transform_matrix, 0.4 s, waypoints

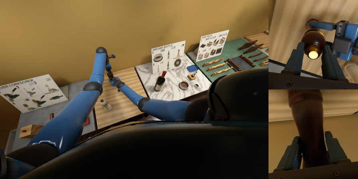R 685 74 95, 79 37 -50, -42 91 1, 46. L 686 74 220, 0 0 -100, -95 -31 0, 36. Base. Camera 92 -17 897, 45 -12 -88, -26 -97 0
right matrix: -0.451 -0.424 0.785 0.685 -0.205 0.906 0.371 0.074 -0.869 0.007 -0.495 0.095; gripper: 0.046
left matrix: 0.310 -0.951 0.000 0.686 -0.951 -0.310 0.002 0.074 -0.002 -0.001 -1.000 0.220; gripper: 0.036
base: 0.000 0.000 0.000

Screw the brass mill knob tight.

right matrix: -0.454 -0.425 0.783 0.684 -0.209 0.905 0.370 0.074 -0.866 0.004 -0.500 0.094; gripper: 0.037
left matrix: 0.883 -0.470 0.002 0.686 -0.470 -0.883 0.003 0.074 0.001 -0.004 -1.000 0.220; gripper: 0.000
base: -0.001 -0.001 0.000
